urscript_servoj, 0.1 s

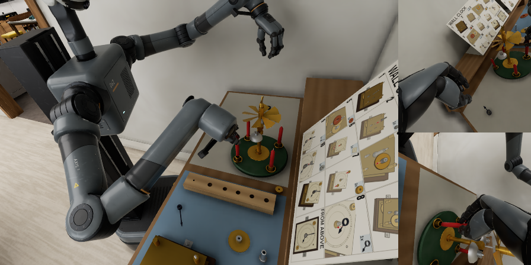R joints 21 63 -12 124 96 -71 -77, 518 -177 127, 51 16 -85, -36 93 -4, 4, tips 16 34 123, 24 54 125, 6 56 125, -14 43 56. L joints 72 47 -36 82 82 -81 -5, 682 121 284, 0 -1 -100, -65 76 -1, 15, tips 17 -31 123, 25 -63 124, 6 -63 124, -13 -41 67. Torso joints 562. Base. Camera 475 -691 629, -11 74 -66, 99 2 -14
servoj([0.3600, 1.1018, -0.2085, 2.1708, 1.6802, -1.2359, -1.3482]) # right
rq_move(244) # right
set_thumb([0.016, 0.034, 0.123]) # right
set_index([0.024, 0.054, 0.125]) # right
set_middle([0.006, 0.056, 0.125]) # right
set_ring([-0.014, 0.043, 0.056]) # right
servoj([1.2594, 0.8197, -0.6271, 1.4353, 1.4380, -1.4195, -0.0902]) # left
rq_move(215) # left
set_thumb([0.017, -0.031, 0.123]) # left
set_index([0.025, -0.063, 0.124]) # left
set_middle([0.006, -0.063, 0.124]) # left
set_ring([-0.013, -0.041, 0.067]) # left
set_torso([0.562])
set_base([0.000, 0.000, 0.0000])

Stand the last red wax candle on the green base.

servoj([0.3616, 1.0928, -0.2214, 2.1566, 1.6790, -1.2364, -1.3543]) # right
rq_move(255) # right
set_thumb([0.018, 0.047, 0.119]) # right
set_index([0.024, 0.049, 0.123]) # right
set_middle([0.006, 0.048, 0.122]) # right
set_ring([-0.013, 0.043, 0.056]) # right
servoj([1.2597, 0.8192, -0.6273, 1.4344, 1.4378, -1.4195, -0.0906]) # left
rq_move(216) # left
set_index([0.024, -0.062, 0.124]) # left
set_middle([0.006, -0.062, 0.124]) # left
set_base([0.000, 0.000, -0.0002])
